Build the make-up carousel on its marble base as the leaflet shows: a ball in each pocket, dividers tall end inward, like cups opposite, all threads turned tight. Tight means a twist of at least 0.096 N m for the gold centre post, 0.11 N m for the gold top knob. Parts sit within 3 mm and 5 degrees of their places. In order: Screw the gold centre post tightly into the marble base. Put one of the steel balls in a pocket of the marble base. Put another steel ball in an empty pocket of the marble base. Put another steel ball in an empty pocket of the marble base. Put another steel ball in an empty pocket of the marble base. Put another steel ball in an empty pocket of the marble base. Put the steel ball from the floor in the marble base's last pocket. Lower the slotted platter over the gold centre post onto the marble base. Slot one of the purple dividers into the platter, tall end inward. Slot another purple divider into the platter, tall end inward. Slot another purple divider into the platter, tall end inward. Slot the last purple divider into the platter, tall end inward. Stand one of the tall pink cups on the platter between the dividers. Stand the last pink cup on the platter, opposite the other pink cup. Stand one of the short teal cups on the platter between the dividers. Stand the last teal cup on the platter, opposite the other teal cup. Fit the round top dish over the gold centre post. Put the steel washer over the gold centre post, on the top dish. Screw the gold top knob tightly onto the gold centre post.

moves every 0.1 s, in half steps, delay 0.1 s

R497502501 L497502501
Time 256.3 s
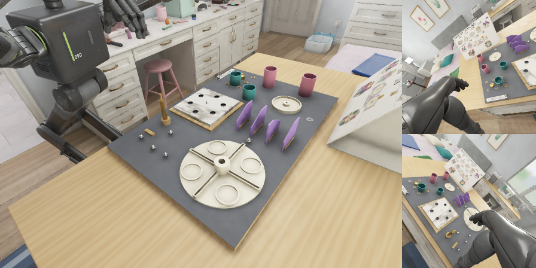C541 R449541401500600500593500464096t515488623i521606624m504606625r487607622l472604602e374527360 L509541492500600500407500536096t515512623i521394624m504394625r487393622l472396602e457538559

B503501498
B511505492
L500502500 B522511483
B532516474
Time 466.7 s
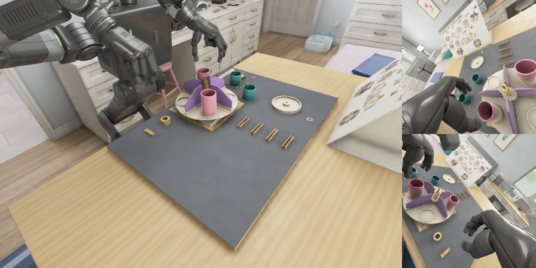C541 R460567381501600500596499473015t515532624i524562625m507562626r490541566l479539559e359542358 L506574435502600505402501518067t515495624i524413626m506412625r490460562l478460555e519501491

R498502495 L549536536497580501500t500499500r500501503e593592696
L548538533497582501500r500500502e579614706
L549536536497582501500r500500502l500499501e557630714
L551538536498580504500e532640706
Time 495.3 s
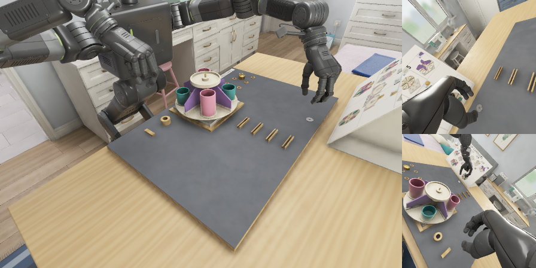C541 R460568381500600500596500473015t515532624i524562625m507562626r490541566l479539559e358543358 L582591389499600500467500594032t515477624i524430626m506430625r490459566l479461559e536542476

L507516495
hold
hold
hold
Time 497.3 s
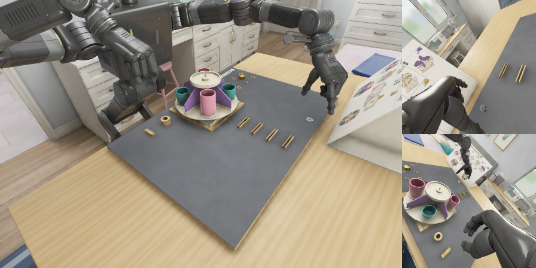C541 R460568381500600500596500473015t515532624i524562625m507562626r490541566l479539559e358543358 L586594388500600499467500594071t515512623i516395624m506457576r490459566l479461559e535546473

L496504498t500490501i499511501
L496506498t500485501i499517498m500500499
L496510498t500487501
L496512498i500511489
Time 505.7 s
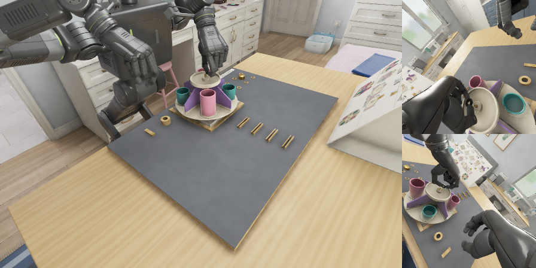C541 R460568381500600500596500473015t515532624i524562625m507562626r490541566l479539559e358543358 L504579410500600500466499594007t518469607i518438608m506456563r490458557l478459552e528510494

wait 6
L496500500
L490500502
L487500503
L487502503501500503500
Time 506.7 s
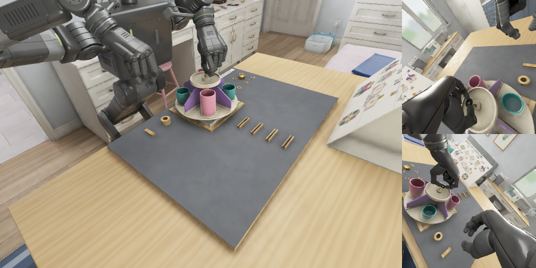C541 R460568381500600500596500473015t515532624i524562625m507562626r490541566l479539559e358543358 L503579410500600500467499594008t518469607i518438608m506455562r490457556l478458551e528509494

L490502502
hold
L496504498
L499504497
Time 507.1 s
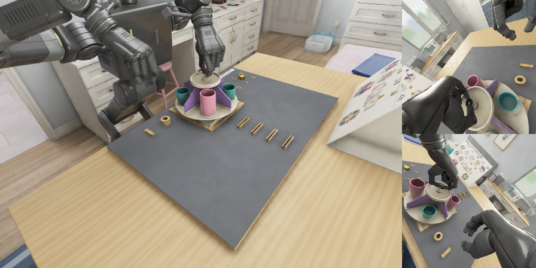C541 R460568381500600500596500473015t515532624i524562625m507562626r490541566l479539559e358543358 L502579411498600501467499594008t518469607i518438608m506455562r490457556l478458551e528509494

L499506497
L499506497
L499508497
L499508497
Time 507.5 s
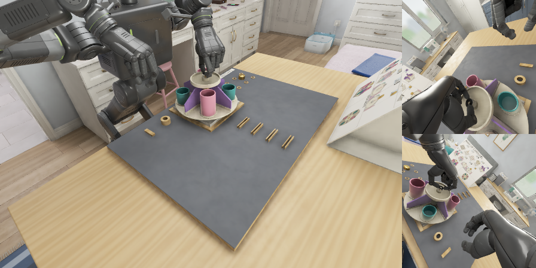C541 R460568381500600500596500473015t515532624i524562625m507562626r490541566l479539559e358543358 L502580411498600501467499594008t518469607i518438608m506455562r490457556l478458551e528510494

L499510497
R495504497 L495502497
L497500496
hold
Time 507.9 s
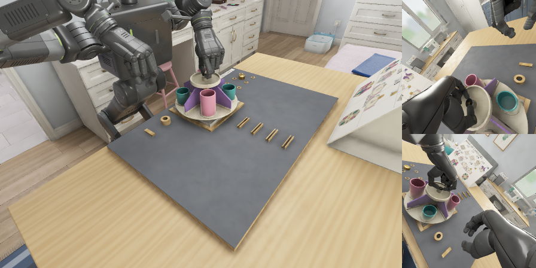C541 R459568382500600500596500473015t515532624i524562625m507562626r490541566l479539559e358543358 L501581411498600501467499594008t517469607i518438608m506455562r490457556l478458551e528510493

R497500496
hold
hold
L502500496
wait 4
L500498496
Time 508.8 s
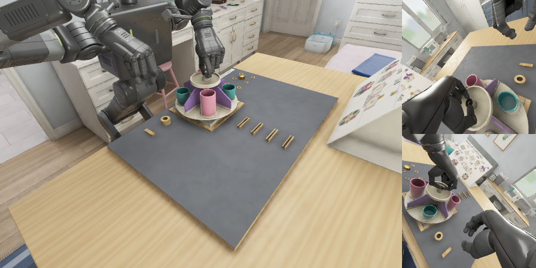C541 R459568382500600500596500473015t515532624i524562625m507562626r490541566l479539559e358543358 L501581411498600501467499594008t518469607i518438608m506455562r490457556l478458551e528510494

L500496496
L502498496498498499500
Lt499495498i502508496
L501504498
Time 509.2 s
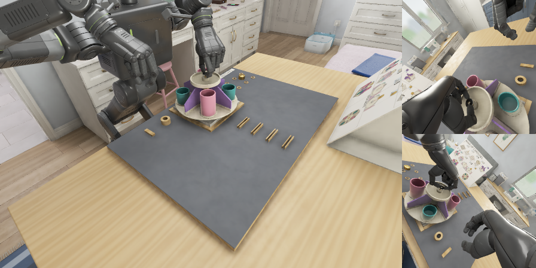C541 R459568382500600500596500473015t515532624i524562625m507562626r490541566l479539559e358543358 L502580411499600500466500594008t517469607i518438608m506455562r490457556l478458551e528510494

L501506498
L499510497
L499512497
R495504497 L496502498500500500500
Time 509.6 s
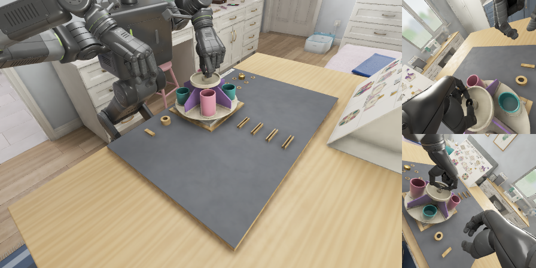C541 R459568382500600500596500473015t515532624i524562625m507562626r490541566l479539559e358543358 L502580411498600499466500594008t517470607i519439608m506455562r490457556l478458551e528510494

hold
hold
hold
hold
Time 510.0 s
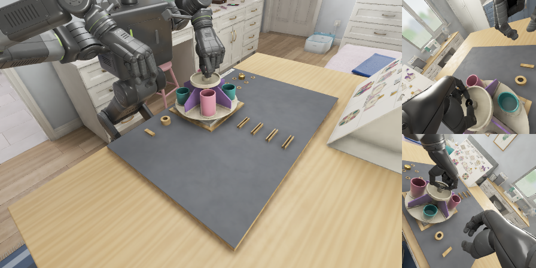C541 R459568382500600500596500473015t515532624i524562625m507562626r490541566l479539559e358543358 L502580411498600499466500594008t517470608i519439608m506455562r490457556l478458551e528510494

hold
L502500496
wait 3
Lt500494496
L500498496
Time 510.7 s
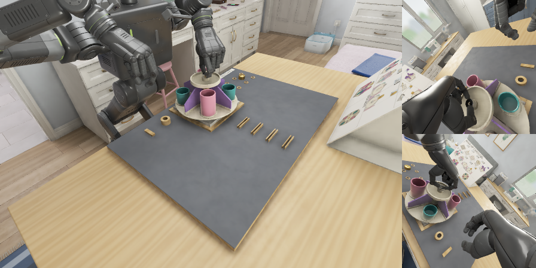C541 R459568382500600500596500473015t515532624i524562625m507562626r490541566l479539559e358543358 L502580411498600499466500594008t517470608i519439608m506455562r490457556l478458551e528510494

L500496496505500503500
L498498495510502507500
L497502496512500508500
L500504496
